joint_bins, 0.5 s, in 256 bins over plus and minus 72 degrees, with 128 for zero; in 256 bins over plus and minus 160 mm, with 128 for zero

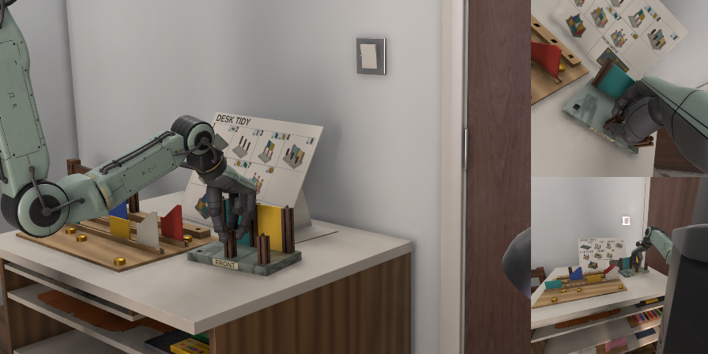R joints -32 2 109 10 -76 -17, 471 300 75, 0 -2 -100, 66 75 -2, 15, tips 20 38 148, 31 72 149, 8 72 149, -14 51 67. Torso joints 731. Base. Camera 451 -1491 581, 6 98 -21, 100 -6 -4

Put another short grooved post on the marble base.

128 128 128 128 128 128 37 126 115 131 129 136 130 128 134 130 128 128 128 128 128 128 128
